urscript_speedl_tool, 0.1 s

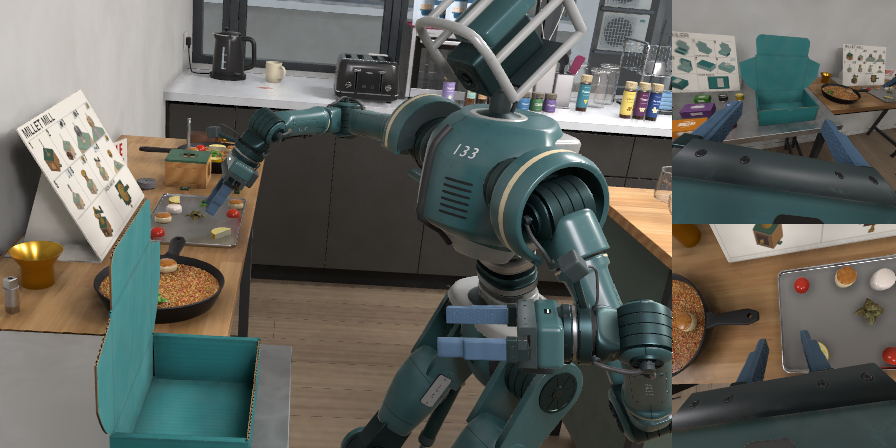R -225 527 1503, -52 85 -10, -17 1 99, 45. L 168 399 763, -96 17 22, 24 15 96, 110. Base. Camera 621, 3 34 94, 100 -8 0

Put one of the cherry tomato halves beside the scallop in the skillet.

speedl(in_tool([-0.060, 0.231, -0.012, -0.23, 0.02, 0.39]), a=5) # right
rq_move(151) # right
speedl(in_tool([0.000, 0.000, 0.000, 0.00, 0.00, 0.00]), a=5) # left
rq_move(0) # left
set_base([0.000, 0.000, 0.00])
